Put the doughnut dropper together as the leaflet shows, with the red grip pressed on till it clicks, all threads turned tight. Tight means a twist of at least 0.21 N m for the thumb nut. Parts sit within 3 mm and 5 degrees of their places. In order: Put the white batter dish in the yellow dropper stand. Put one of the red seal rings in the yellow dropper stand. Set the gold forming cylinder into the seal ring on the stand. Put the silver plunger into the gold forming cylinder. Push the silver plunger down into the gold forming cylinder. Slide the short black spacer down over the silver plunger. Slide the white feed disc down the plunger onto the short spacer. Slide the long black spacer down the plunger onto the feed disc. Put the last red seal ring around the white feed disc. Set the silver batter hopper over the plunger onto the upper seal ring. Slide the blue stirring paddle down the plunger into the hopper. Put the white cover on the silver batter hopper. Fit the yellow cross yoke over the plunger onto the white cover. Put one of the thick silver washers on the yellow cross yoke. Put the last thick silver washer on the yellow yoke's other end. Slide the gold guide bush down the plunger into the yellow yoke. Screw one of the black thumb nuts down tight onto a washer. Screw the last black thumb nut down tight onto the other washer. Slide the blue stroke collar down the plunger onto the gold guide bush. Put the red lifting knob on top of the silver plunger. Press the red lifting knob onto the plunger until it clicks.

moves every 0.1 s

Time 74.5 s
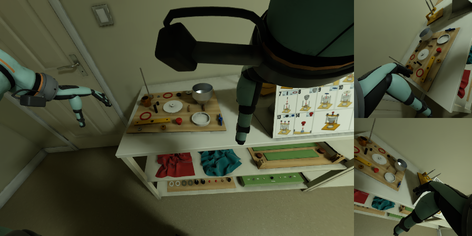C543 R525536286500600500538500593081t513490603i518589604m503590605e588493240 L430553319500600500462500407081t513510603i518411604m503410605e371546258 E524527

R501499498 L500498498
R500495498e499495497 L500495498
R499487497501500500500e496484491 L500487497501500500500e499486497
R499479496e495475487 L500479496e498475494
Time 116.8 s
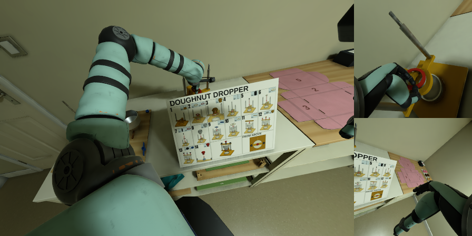C547 R565539280500600500578500563081t513490603i518589604m503590605e587490202 L515604391503600499504499400000t515471590i516455592m505463554e457520338 E552541

L499497499497500500500
L499496500493500500500
L500498499494500500500
L500501499497500500500
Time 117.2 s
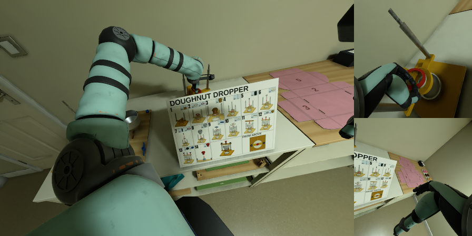C547 R565539280500600500578500563081t513490603i518589604m503590605e587490202 L515603391503600492504492400000t515471590i516455592m505463554e457521338 E552541

L500503499
L500505498
L500506498
L500506499500500500500
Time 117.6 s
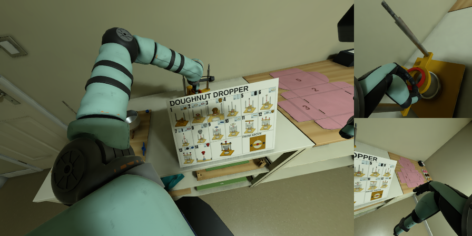C547 R565539280500600500578500563081t513490603i518589604m503590605e587490202 L515606391503600491504491400000t515471590i516455592m505463554e459522338 E552541

L499504499
L500502500
hold
hold
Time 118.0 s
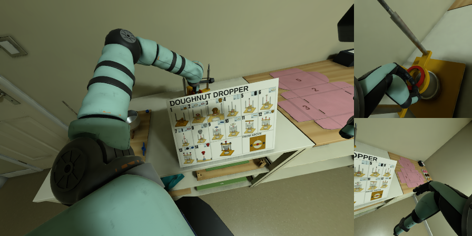C547 R565539280500600500578500563081t513490603i518589604m503590605e587490202 L515608392503600491504491400000t515471590i516455592m505463554e460522339 E552541

L499498498
hold
Lt499497498i500502499
Lt500499500i500501500
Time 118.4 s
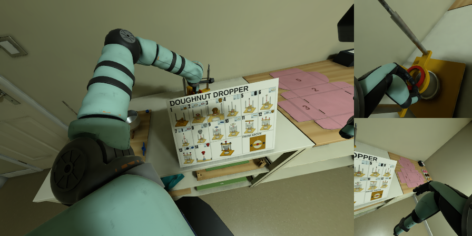C547 R565539280500600500578500563081t513490603i518589604m503590605e587490202 L515608392503600491504491400000t514471590i516455592m505463554e460522339 E552541

Lt500501500i500499500
Lt501502500
Lt501503500i500498500
Lt500506500i499492500m500500502
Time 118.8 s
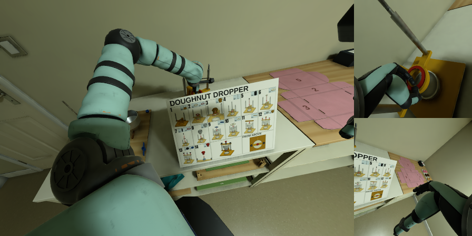C547 R565539280500600500578500563081t513490603i518589604m503590605e587490202 L515608392503600491504491400002t515473590i516453592m505462555e460522339 E552541

Lt500503500
Lm500501506
Lm500501506
hold
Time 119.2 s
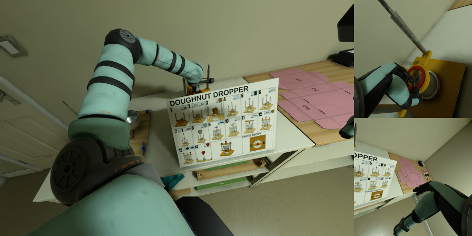C547 R565539280500600500578500563081t513490603i518589604m503590605e587490202 L515608392503600491504491400007t515475590i515446592m505464561e460522339 E552541

L500497499
L500491498501500501500m500500501
L500484498503500501500
L500484498506500501500
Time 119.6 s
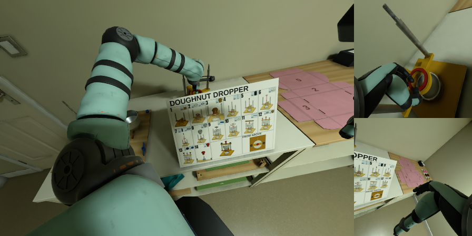C547 R565539280500600500578500563081t513490603i518589604m503590605e587490202 L515604392502600494504494400008t515475590i515446592m505464562e459521338 E552541

L500489497507500501500
L500493497506500501500
L500495498505500501500
L499496498503500501500
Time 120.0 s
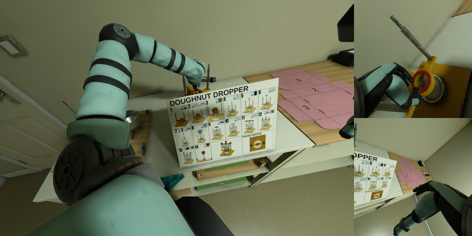C547 R565539280500600500578500563081t513490603i518589604m503590605e587490202 L515602392500600503504503400008t515475590i515446592m505464562e459519338 E552541

L499497498502500500500
hold
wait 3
L500498499t500500501i500499502m500500501
Lt500506508i499492509m500499510
